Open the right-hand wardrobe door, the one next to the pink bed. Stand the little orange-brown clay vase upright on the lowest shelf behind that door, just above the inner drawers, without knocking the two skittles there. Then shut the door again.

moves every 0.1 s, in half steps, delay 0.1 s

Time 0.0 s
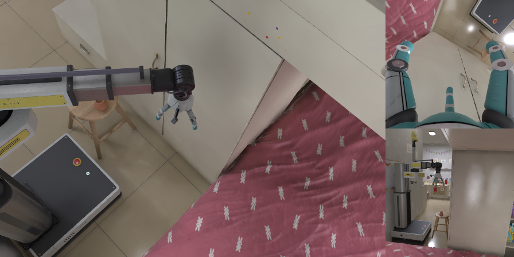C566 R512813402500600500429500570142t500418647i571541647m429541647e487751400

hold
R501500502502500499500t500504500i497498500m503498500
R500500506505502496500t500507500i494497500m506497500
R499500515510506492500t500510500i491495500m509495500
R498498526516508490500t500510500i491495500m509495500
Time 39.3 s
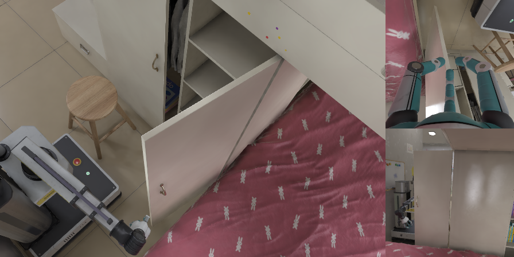C566 R482949320508585552453457577020t500482647i517510647m486509647e458897304

R597464520532506502500t500505500i495497500m505497500
R588456542534504501500t500505500i495497500m505497500
R577452554536502500500t500505500i495497500m505497500
R560452558532502500500t500505500i495497500m505497499
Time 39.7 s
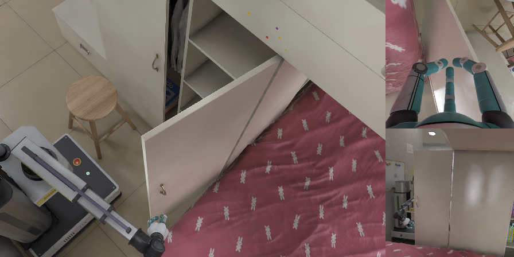C566 R501940328508570571455439565008t500488647i512507647m491506647e476897299

R543458553528502501500t500505500i495497500m505497499
R528468539521502499500t500505500i495497500
R515478527513500500500t500505500i495497500m503498500
R506488513506500500500t500503499i496498498m504497498
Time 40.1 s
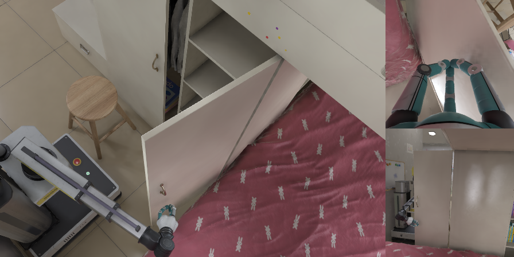C566 R508933337509558581456430556000t500492647i508504648m494504648e482897302

Rt500505497i493496496m507495496
Rt500506497i493496496
hold
R498500501
R495500504
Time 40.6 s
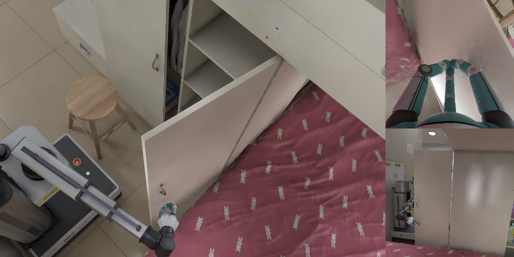C566 R508932337509557581456429555000t500493647i507504647m494504647e482897302

R491500511
R484500520
R476500529
R470500536t500505498m506496497
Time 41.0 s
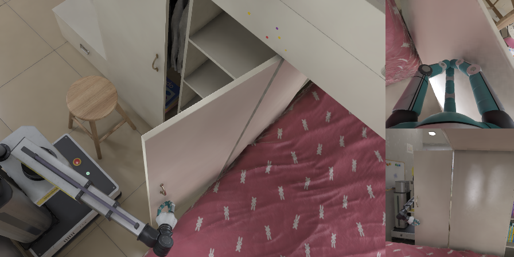C566 R505932341509558581456429555000t500493647i507504647m494504647e479897306

R470500542
R464498555
R460498564t500505497
R456498576
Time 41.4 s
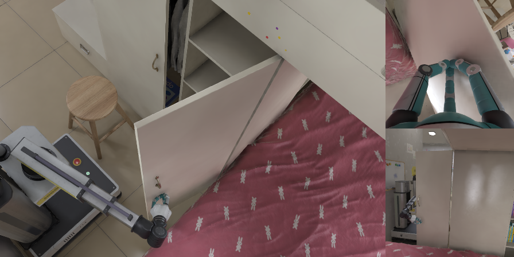C566 R497932352509557581456429555000t500493648i507503647m494504648e471897316

R454500587500502500500t500504497m506497496
R457500597i494498497
R462500601
R469500601500502500500m506497497
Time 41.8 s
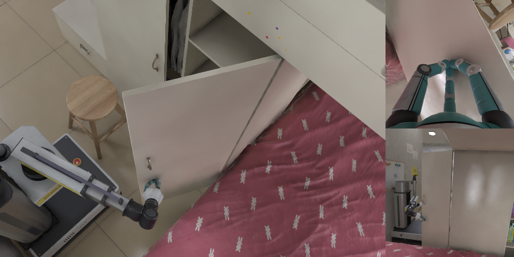C566 R489932372510558581456429555000t500492647i507503647m494504647e460897334

R473498602i495498497
R478498604500502500500
R485498606500502500500
R493498604500502500500
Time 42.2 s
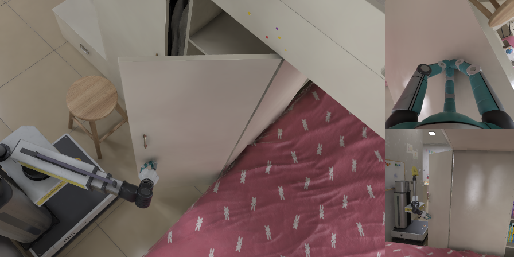C566 R484932395511558581457429556000t500492647i507503647m494504647e454897353

R500498599500504500500
R504498594
R507498589
R511500583500502500500
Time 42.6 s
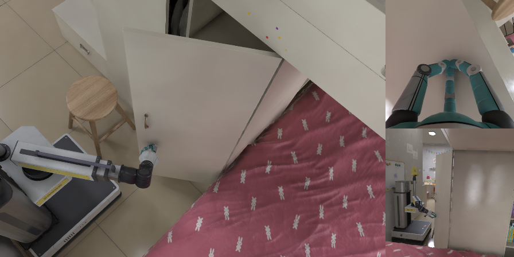C566 R485932415512558581458429557000t500492647i507504647m494504647e453897370

R514498578t500504498
R516498573502504499500
R519498568m505497497
R520500561
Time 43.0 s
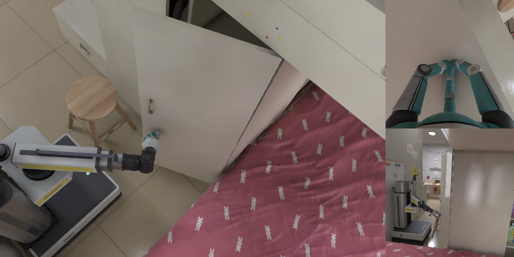C566 R488932431514557581460429557000t500492647i507504647m494504647e455897383

R522500558
R520500554500502500500
R521498550
R522498545
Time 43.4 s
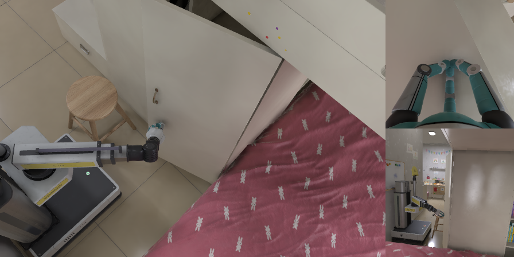C566 R493932443514558580460429558000t500492647i507504647m494504647e459897392

R521498544i495497497
R522500539500502500500
R521500537
R520498533
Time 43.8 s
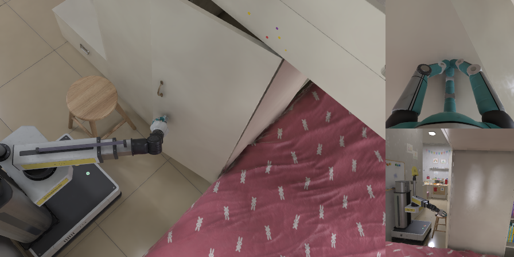C566 R498932452515558580461429558000t500492647i507503647m494504647e464897400

R519498532t500503498m505498497
R520500529
R520500529499502498500
R520500527
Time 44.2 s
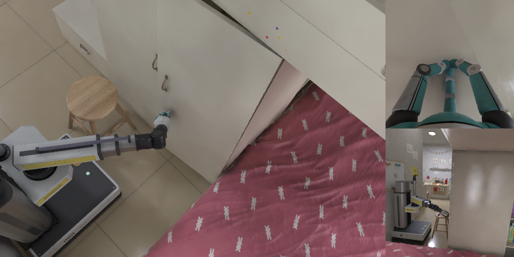C566 R502932458516558580461429558000t500492647i507503647m494504647e468897405

R517500524
R516500522
R516498522t500504498
R515498518
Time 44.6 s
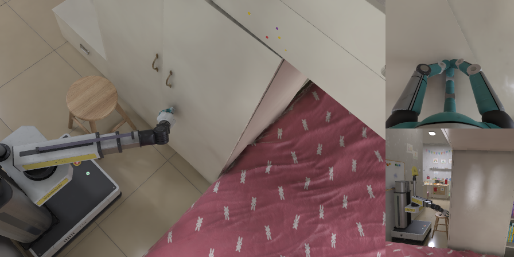C566 R506932463516558580460429559000t500492647i507503647m494504647e471897410

R510500511
R504506499496502501500
R496514487492504503500
R486526471484508503500i496498497
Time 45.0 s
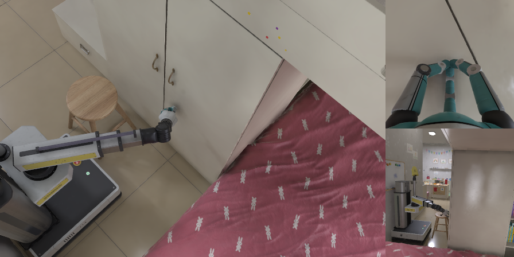C566 R507934464516560578462431561000t500492647i507503647m494504647e472897411

R480538458477512506500
R476544449471516508500
R474546443469518508500
R472546442468516511500
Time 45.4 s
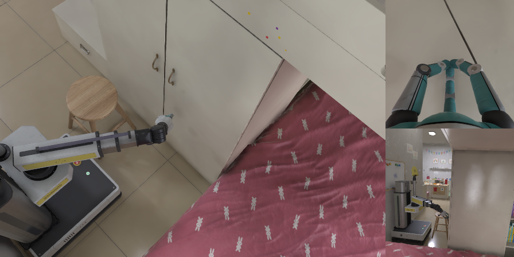C566 R502943453521575563473442577000t500492646i507504646m494504647e464897409

R472542442468516511500t500503499i496498498m503498498
R476536447470516510500t500485505i512507505m488507505
R478530453474514511500t500455507i542525507m457524507
R487522467480510509500t500437503i555532503m442533503
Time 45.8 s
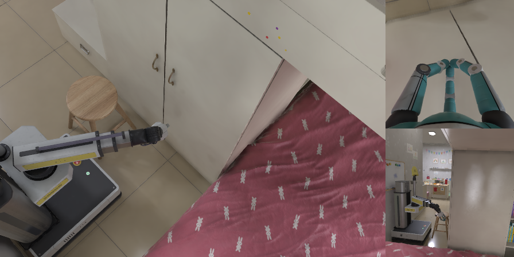C566 R496951441520588544486458590026t500477651i518510651m483510652e459897409

R491512480487506506500t500446497i554531495m445532495
R495506491t500463493
R499502496t500480494i516510494m484509494
Rm494503497
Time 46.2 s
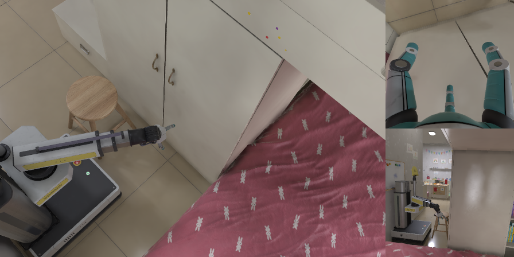C566 R495953438519591538490463592142t500419648i570540647m430541648e459897409

Rt500497498
Rt500501500m500499500
Rt500502501m500499500
hold
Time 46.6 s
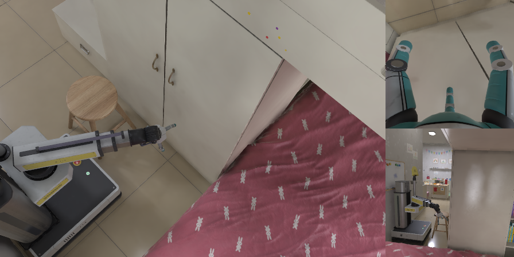C566 R495953438518591538490463592142t500417646i571541647m428541647e459897409

Rt500501500
hold
hold
hold
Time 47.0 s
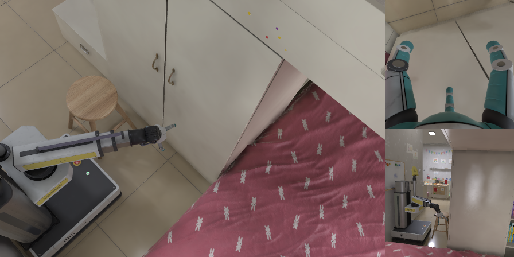C566 R495953438518591538490463592142t500418647i571541647m429541647e459897409

hold
hold
hold
hold
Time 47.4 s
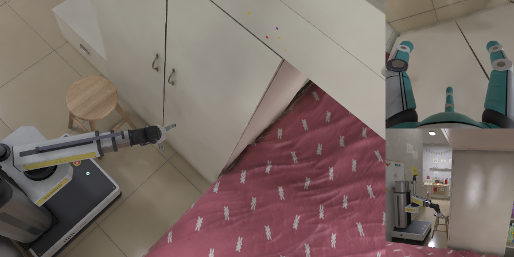C566 R495953438518591538490463592142t500418647i571541647m429541647e459897409

done
